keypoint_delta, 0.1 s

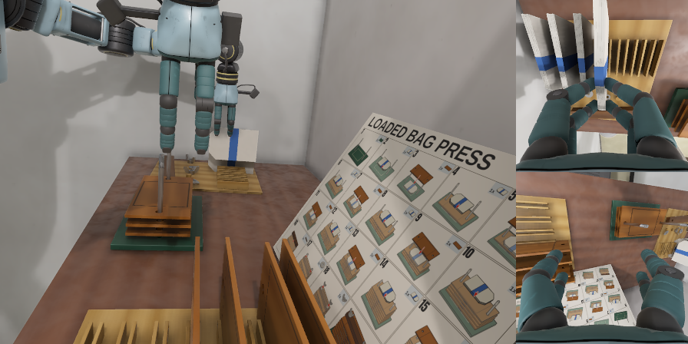R -83 66 469, -7 93 36, -17 -37 91, 107, tips 19 -62 131, 19 61 131, -19 61 131, -19 -61 131. L -81 192 1078, -1 100 9, 11 9 -99, 4, tips 19 8 130, 19 -12 131, -19 -10 131, -19 10 130. Base. Camera 333, 3 27 96, 100 -10 0

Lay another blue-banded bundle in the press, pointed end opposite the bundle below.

R508499559502501499501497506i500500500m500500500r500500500 L494436496505496468506503459t500471480i500544463m500541466r500459466 B500500500
